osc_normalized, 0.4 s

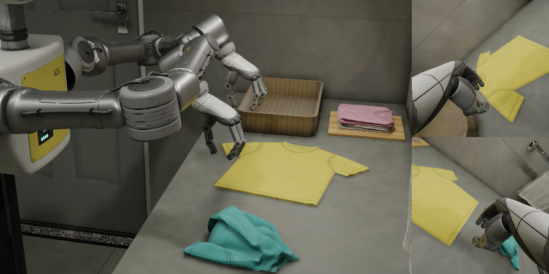R 548 53 122, 0 0 -100, 99 -13 0, 30, tips 15 28 133, 25 74 135, 6 75 135, -11 76 131. L 549 364 133, 0 0 -100, -99 13 0, 40, tips 14 -22 134, 25 -78 135, 6 -79 135, -11 -79 131. Base. Camera 798 -1297 726, -20 90 -38, 98 21 0

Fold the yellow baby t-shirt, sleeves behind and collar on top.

[-0.019, 0.184, -0.236, 0.004, -0.005, -0.048, 0.35, 0.000, 0.000, 0.000, 0.000, 0.000, 0.000, 0.000, 0.000, 0.000, 0.000, 0.000, 0.000, 0.008, -0.054, -0.267, -0.001, 0.007, -0.054, 0.22, 0.000, 0.000, 0.000, 0.000, 0.000, 0.000, 0.000, 0.000, 0.000, 0.000, 0.000, 0.000, 0.000, 0.000, 0.000]
